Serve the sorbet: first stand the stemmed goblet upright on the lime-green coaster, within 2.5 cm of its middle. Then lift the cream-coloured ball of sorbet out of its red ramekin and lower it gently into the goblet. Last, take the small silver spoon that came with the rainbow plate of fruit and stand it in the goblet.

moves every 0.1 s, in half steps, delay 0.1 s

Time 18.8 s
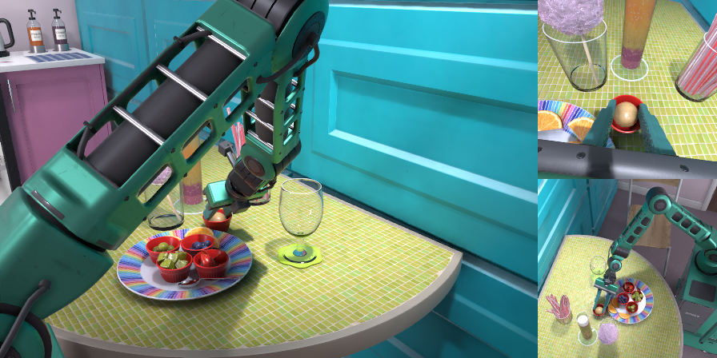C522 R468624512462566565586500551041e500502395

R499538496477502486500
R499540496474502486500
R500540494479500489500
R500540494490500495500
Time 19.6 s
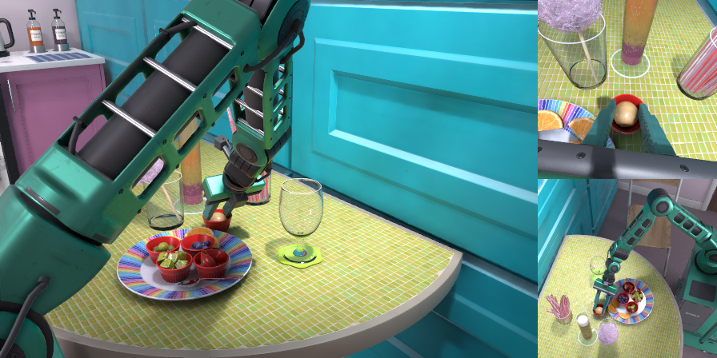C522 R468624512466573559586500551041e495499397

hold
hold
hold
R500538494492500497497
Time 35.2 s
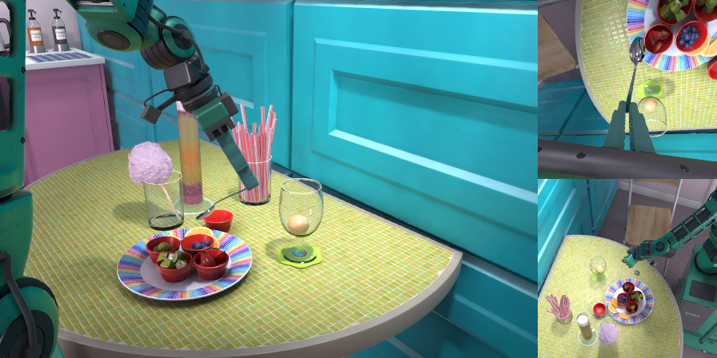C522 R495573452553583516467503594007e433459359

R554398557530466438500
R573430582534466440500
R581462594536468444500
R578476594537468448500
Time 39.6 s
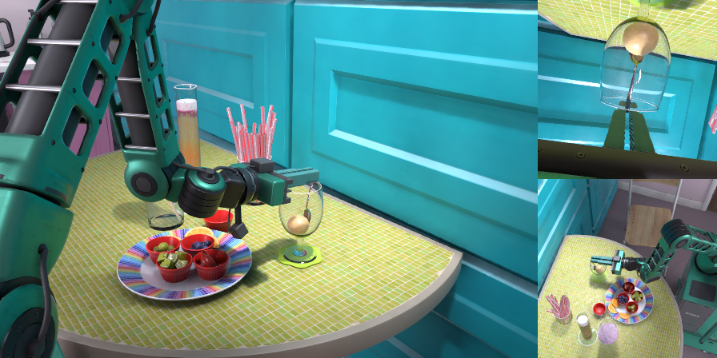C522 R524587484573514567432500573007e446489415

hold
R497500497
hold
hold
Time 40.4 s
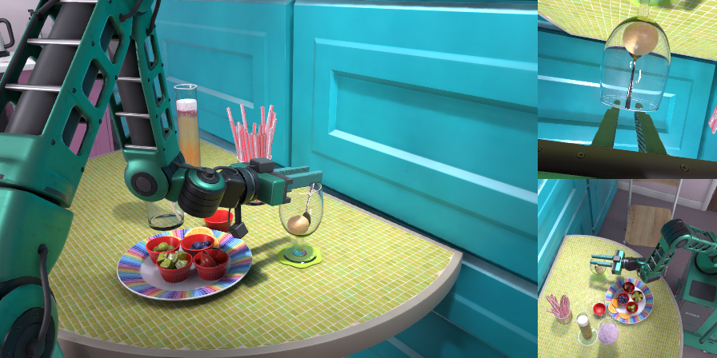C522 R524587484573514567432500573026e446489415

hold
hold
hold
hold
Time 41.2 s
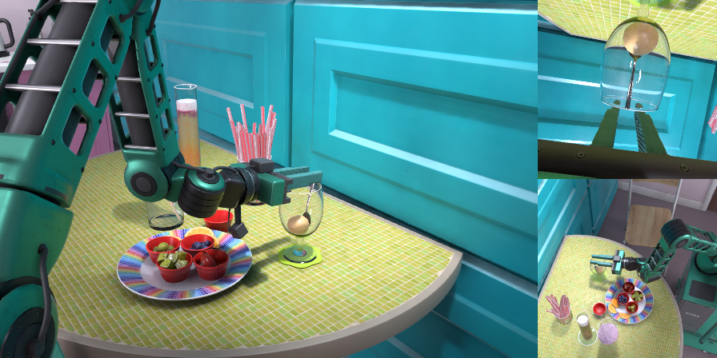C522 R524587484573514567432500573026e446489416

hold
R493476495
R489452491503500500500
R476436479
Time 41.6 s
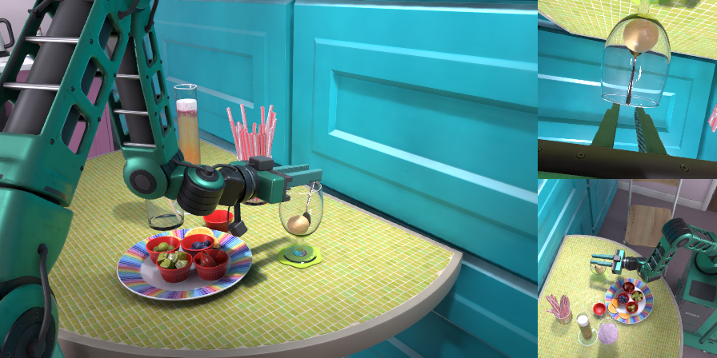C522 R523582483573514567432500573026e445485411

R463440468
R453444456
R454458455
R459470464
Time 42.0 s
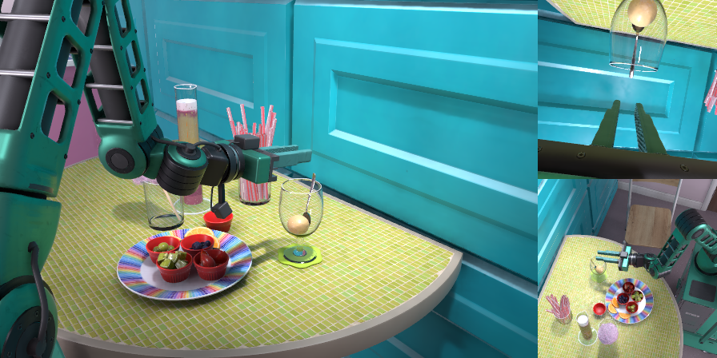C522 R515572476572514568432499573026e439476400

R469476471
R481488485
hold
hold
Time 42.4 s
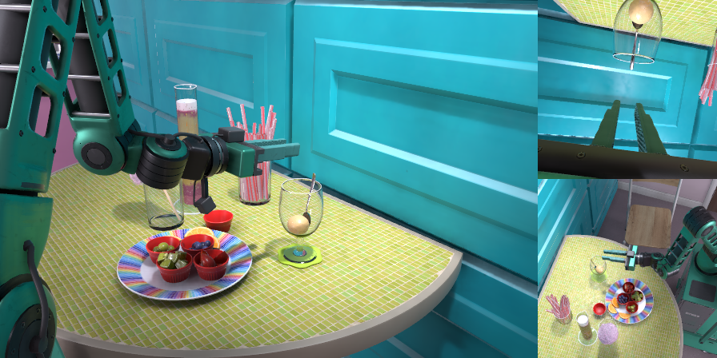C522 R511569473572514568432499573026e436473396

hold
hold
hold
hold
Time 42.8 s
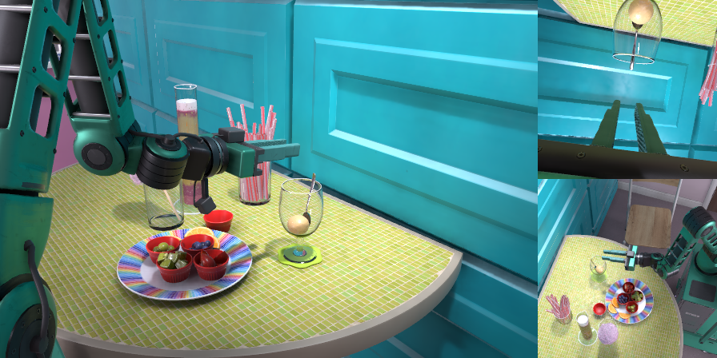C522 R511569473572514568432499573026e436473396

hold
hold
hold
hold
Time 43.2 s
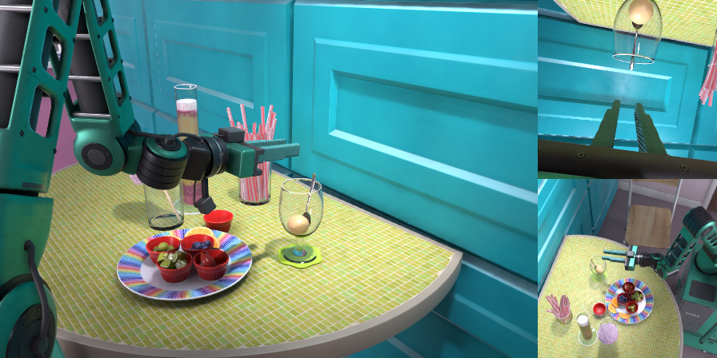C522 R511569473572514568432499573026e436473396

hold
hold
hold
hold
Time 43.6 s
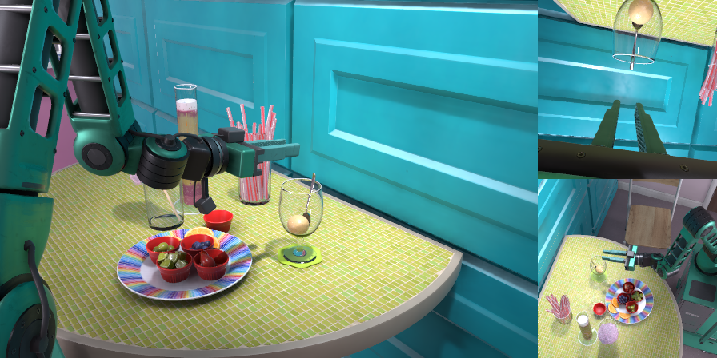C522 R511569473572514568432499573026e436473396

hold
hold
hold
hold
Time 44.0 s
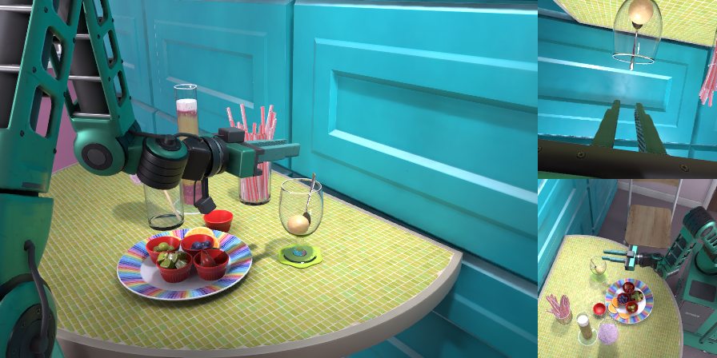C522 R511569473572514568432499573026e436473396

done
